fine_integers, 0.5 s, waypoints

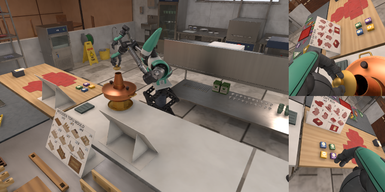R 416 -204 444, 1 0 -100, 98 18 1, 73, tips 15 3 124, 24 91 126, 7 90 126, -10 40 66, -21 39 59. L 463 279 418, 0 -2 -100, -89 46 -1, 13, tips 15 -31 124, 24 -58 125, 6 -61 125, -10 -43 56, -22 -42 51. Base. Camera 533 1880 981, -17 -86 -48, -98 20 0
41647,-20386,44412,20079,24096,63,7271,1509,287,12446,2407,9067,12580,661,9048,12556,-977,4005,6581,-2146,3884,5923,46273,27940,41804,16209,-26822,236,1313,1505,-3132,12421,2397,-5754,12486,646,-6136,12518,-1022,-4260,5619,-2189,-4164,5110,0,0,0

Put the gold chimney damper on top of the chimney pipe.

41568,-20309,44454,20071,24090,62,7325,1514,246,12445,2406,9117,12576,657,9067,12557,-978,4005,6591,-2124,3887,5931,46325,26830,40448,15821,-27056,261,0,1544,-4448,12021,2230,-5322,12304,592,-5153,12055,-1056,-4210,5582,-2150,-4162,5103,-5,-2,0
